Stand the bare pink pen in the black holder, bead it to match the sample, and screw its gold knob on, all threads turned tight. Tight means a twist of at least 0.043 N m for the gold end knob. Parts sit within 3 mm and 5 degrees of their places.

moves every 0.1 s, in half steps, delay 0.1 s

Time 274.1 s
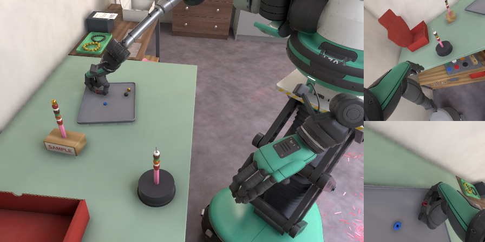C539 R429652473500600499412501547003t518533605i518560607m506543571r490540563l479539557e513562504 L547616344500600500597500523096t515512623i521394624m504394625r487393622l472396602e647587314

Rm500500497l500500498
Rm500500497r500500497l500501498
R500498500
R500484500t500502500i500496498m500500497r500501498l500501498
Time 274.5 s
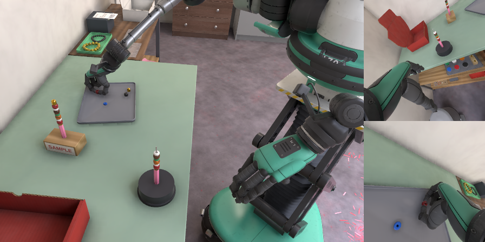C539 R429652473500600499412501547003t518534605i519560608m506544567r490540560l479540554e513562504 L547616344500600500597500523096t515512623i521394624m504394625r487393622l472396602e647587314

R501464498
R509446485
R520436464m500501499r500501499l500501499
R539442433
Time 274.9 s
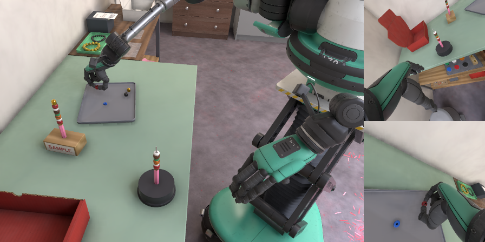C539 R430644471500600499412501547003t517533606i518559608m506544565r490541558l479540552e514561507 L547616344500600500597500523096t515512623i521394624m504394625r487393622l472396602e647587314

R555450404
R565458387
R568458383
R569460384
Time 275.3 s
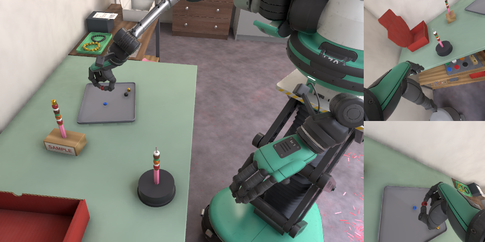C539 R441634452500600499412500547004t517533606i518559608m506544564r490542558l478541552e514560507 L547616344500600500597500523096t515512623i521394624m504394625r487393622l472396602e647587314

R569458384e465488449
R567458385
R566456383
R569460384
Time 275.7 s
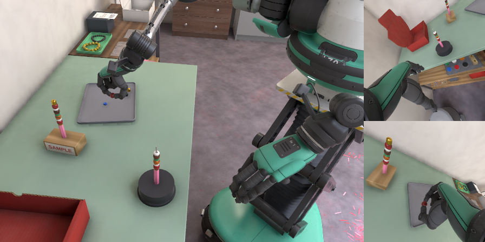C539 R455625429499600498412500547004t517533606i518559608m506544564r490542558l478541552e508558498 L547616344500600500597500523096t515512623i521394624m504394625r487393622l472396602e647587314

R568460383
R569460384e469484405
R569460384e474480395
R567456387502498500500
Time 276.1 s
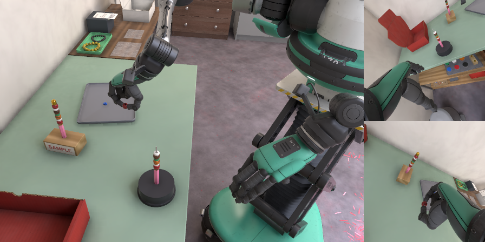C539 R469617406500600499412500547004t517533606i518559608m506544564r490542558l478541552e501556481 L547616344500600500597500523096t515512623i521394624m504394625r487393622l472396602e647587314

R567458387
R568462389
R564466392e507476385
R558480401e515466393
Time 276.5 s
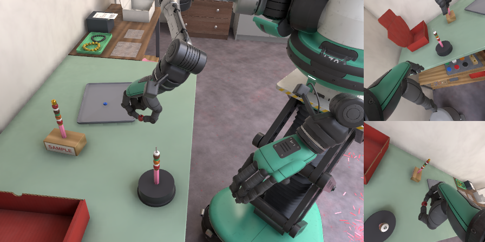C539 R482609384500600500411500546004t517533606i518559608m506544564r490542558l478541552e499553459 L547617344500600500597500523096t515512623i521394624m504394625r487393622l472396602e647586314

R549494416e521458410
R538504437e520476431
R525506459
R512506481
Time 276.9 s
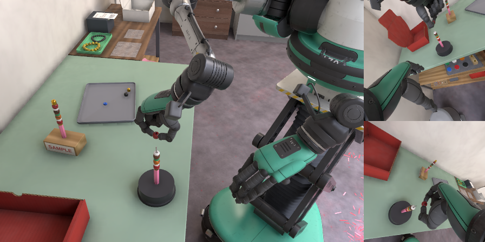C539 R491608368500600500411500547004t517533606i518559608m506544564r490542558l478541552e503546440 L547616343500600500597500523096t515512623i521394624m504394625r487393622l472396602e647587314

R504502493
hold
hold
hold
R495506497
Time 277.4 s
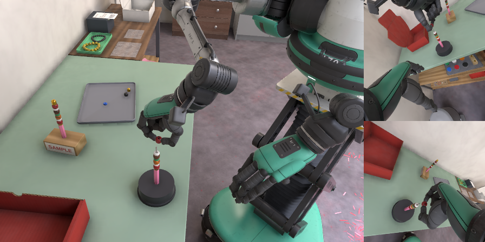C539 R492609366500600500411500546004t517533606i518559608m506544564r490542558l478541552e504547437 L547616344500600500597500523096t515512623i521394624m504394625r487393622l472396602e647587314

R491512496
R491516496
R495514497
R500516500
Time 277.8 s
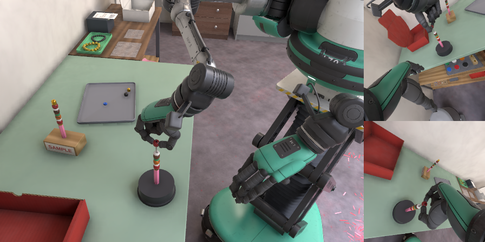C539 R491611365500600500411501546004t517533606i518559608m506544564r490542558l478541552e504548437 L547616344500600500597500523096t515512623i521394624m504394625r487393622l472396602e647587314

R502516500t501503498r499501500
R500520500
R500520498
R500516500
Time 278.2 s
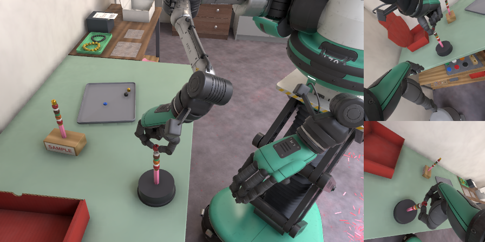C539 R491616365500600500411501546004t518533606i518559608m506544564r490542558l478541552e504550436 L547616344500600500597500523096t515512623i521394624m504394625r487393622l472396602e647587314

R500506500
hold
hold
hold
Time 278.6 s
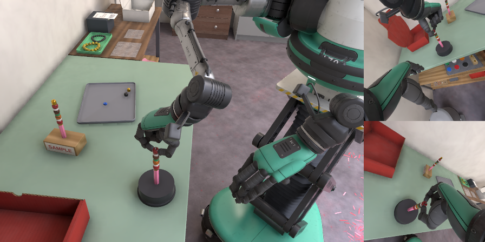C539 R491616365500600499411500546004t518533606i518559608m506544564r489542558l478541552e504551436 L547616344500600500597500523096t515512623i521394624m504394625r487393622l472396602e647587314

hold
Rt500501499i500498499
Rt499500500i500499500
Rt500499500i500501500
Rt500498500i500502499
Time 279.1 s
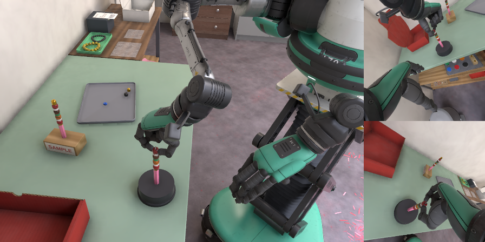C539 R491616365500600499411500546004t518533606i518560608m506544564r489542558l478541552e504551436 L547616344500600500597500523096t515512623i521394624m504394625r487393622l472396602e647587314

Rt501497500
Ri500502500
Rt500499500i500502500m500500502r500499502l500499501
Rm500499505r500499504l500500503
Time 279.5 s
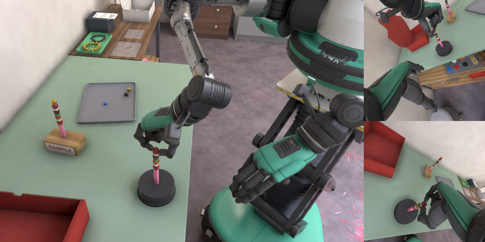C539 R491616365500600499411500546008t518530606i518562607m506544564r489542558l478541552e504551436 L547616344500600500597500523096t515512623i521394624m504394625r487393622l472396602e647587314

R506498509m500500506r500500504l500499503
R514496523m500500506r500500504
R519494543500498500500t499500500m500500505r500500502l501498503e489488538
R523494560500494500500r500500502l501499503
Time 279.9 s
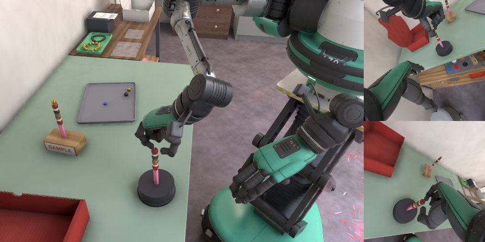C539 R492616367500600500411500546009t518530606i518564607m506544570r490542562l478540555e503551438 L547616343500600500597500523096t515512623i521394624m504394625r487393622l472396602e647587314

R514498573500482500500r500500502l501499503
R495506581500462498500m500500501
R478514586500444498500r500499501l500500502
R470518588502438500500
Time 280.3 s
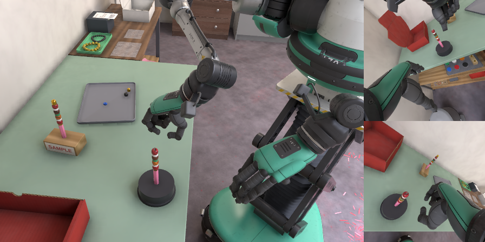C539 R494616380500600499406500534009t517530606i518564607m506544573r490541565l479539558e500549453 L547616343500600501597500523096t515512623i521394624m504394625r487393622l472396602e647587314

R467518584502436500500r500499501e516510649
R469518582500438500500e532518647
R469518582500438500500e548526653
R469520584500436500500e565536647
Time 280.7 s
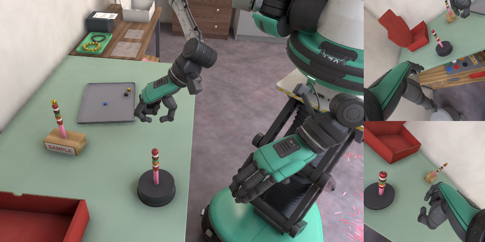C539 R488620397501600500400501491009t517530606i518564607m506543574r490540566l478539560e502551483 L547616344500600500597500523096t515512623i521394624m504394625r487393622l472396602e647586314

R469520582500436500500
R469518582500436500500
R469520584500436500500
R467520584500436500500
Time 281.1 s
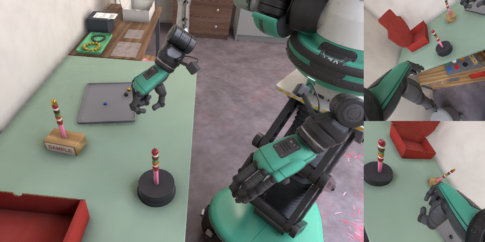C539 R482624414500600500414501449009t517530606i518564607m506543574r490540566l478539560e516559509 L547616344500600500597500523096t515512623i521394624m504394625r487393622l472396602e647587314

R467520582498438500500
R466518580498438500500
R468518580500438500500
R468518580500436500500e516512508
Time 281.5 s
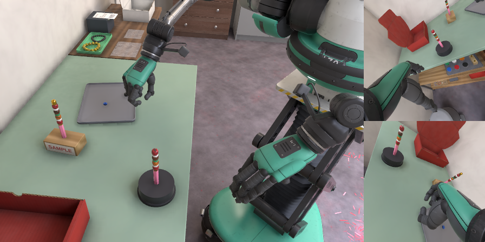C539 R475628430500600500443500418009t517530606i518564607m506543574r490540566l478539560e530563522 L547616344500600500597500523096t515512623i521394624m504394625r487393622l472396602e647587314

R468518580500436500500
R466516580498436500500
R468518580500434500500
R468518580500434500500
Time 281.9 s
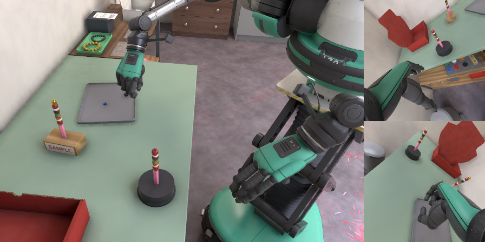C539 R468632447499600500483500401009t517530606i518564607m506543574r490540566l478539560e532565523 L547616344500600500597500523096t515512623i521394624m504394625r487393622l472396602e647587314

R468518580500434500500
R467518582500436500500
R468524580500440500500
R469536577502448500500
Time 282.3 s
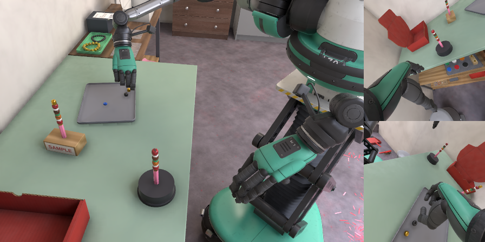C539 R461635463499600499527499404009t517530606i518564607m506543574r490540566l478539560e524563517 L547616344500600500597500523096t515512623i521394624m504394625r487393622l472396602e647587314

R475544568502462500500
R483542547502478500500e464504453
R492532527
R497518511
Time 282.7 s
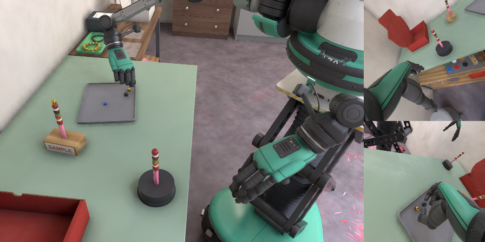C539 R456643476500600499552499415009t517530606i518564607m506543574r490540566l478539560e514560506 L547616344500600500597500523096t515512623i521394624m504394625r487393622l472396602e647587314

R499502504500500502500
hold
hold
R501514498
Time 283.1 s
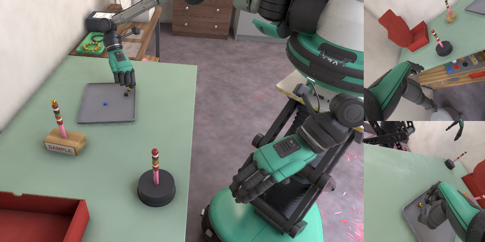C539 R456645478499600499553500415009t517530606i518564607m506543574r490540566l478539560e513561505 L547616344500600500597500523096t515512623i521394624m504394625r487393622l472396602e647587314

R501528496
R501534498
R502528500e491516488
R500518500
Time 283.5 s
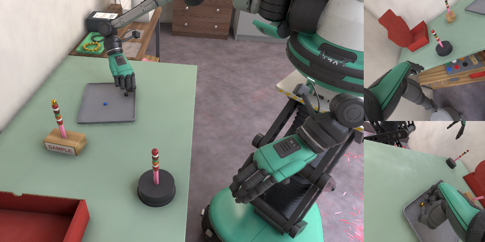C539 R456650477499600499553500415009t517530606i518564607m506543574r490540566l478539560e512562503 L547616344500600500597500523096t515512623i521394624m504394625r487393622l472396602e647587314

hold
R500500500
hold
hold
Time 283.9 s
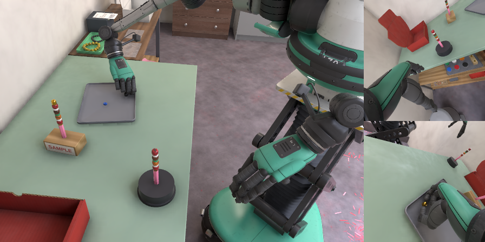C539 R456652477499600499553500415008t517530606i518564607m506543574r490540566l478539560e511564502 L547616344500600500597500523096t515512623i521394624m504394625r487393622l472396602e647587314

Rt500505500i500496500
hold
Ri500496500
Ri500496500
Rt500501500i500495500
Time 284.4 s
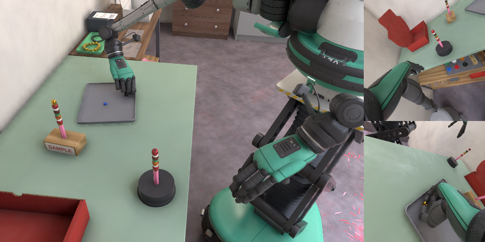C539 R456652477499600499553500415003t517534606i518560607m506543574r490540566l478539560e511563502 L547616344500600500597500523096t515512623i521394624m504394625r487393622l472396602e647587314

Rt500498499i500499499
Rt501501498i501498498m500500498r500500498l501501498
Rt501505497i501496497m500500497r500500497
Rt501505498m500500497l501500497
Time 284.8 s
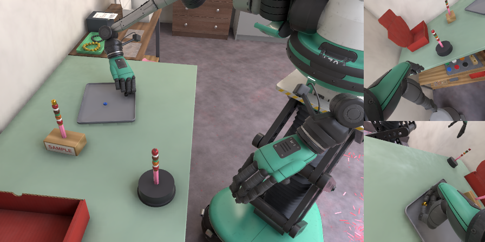C539 R456652477499600499553500415003t517533606i518558607m506544573r490540566l479539559e511563502 L547616344500600500597500523096t515512623i521394624m504394625r487393622l472396602e647587314

Rt500505499i500495499m500500497r500500497l501500497
Rm500500497r500500497
Rt501505498i501495498m500500497r500500497l500500498
Rt501506498i501494498m500500497r500500497l500500498
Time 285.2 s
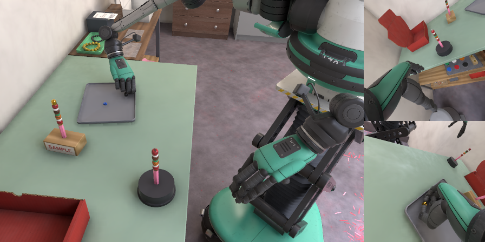C539 R456652477499600499553500415001t517535606i518557607m506544569r490540562l479540556e511563502 L547616344500600500597500523096t515512623i521394624m504394625r487393622l472396602e647587314

R500496500m500500497l500500498
R500482500500500498500m500500497r500501497l500501498
R501466498
R504448485500498500500m500501498l500501498
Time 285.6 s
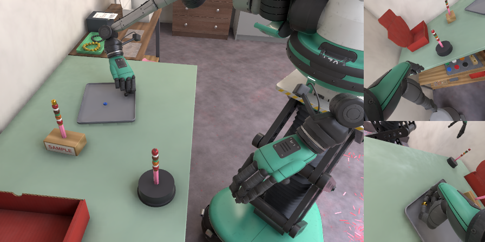C539 R456651477499600499553500415001t518535606i518557608m506544565r490540558l479540553e512563503 L547616344500600500597500523096t515512623i521394624m504394625r487393622l472396602e647587314

R509438463
R520440429500494500500i501494497m500501498r500501499l500501499
R529450398500490500500
R532456379500488500500
